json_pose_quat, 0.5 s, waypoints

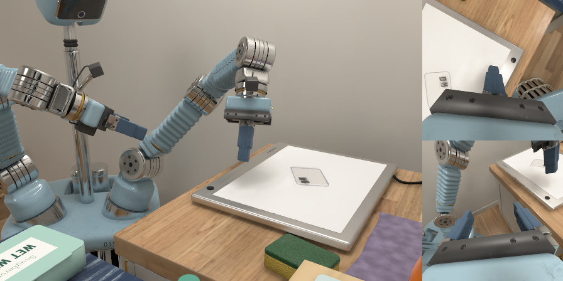R 434 185 121, -35 80 -49, 91 41 0, 90. L 563 417 85, 41 -20 -89, -46 -89 -1, 0. Camera 1298 209 365, -93 18 -31, 18 98 0
{"right": {"position": [0.434, 0.185, 0.121], "rotation": [0.423, -0.471, -0.724, -0.275], "gripper": 0.090}, "left": {"position": [0.563, 0.417, 0.085], "rotation": [0.050, 0.945, -0.229, 0.227], "gripper": 0.000}}

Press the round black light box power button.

{"right": {"position": [0.435, 0.185, 0.121], "rotation": [0.426, -0.472, -0.721, -0.275]}, "left": {"position": [0.581, 0.343, 0.053], "rotation": [0.063, 0.932, -0.288, 0.210]}}
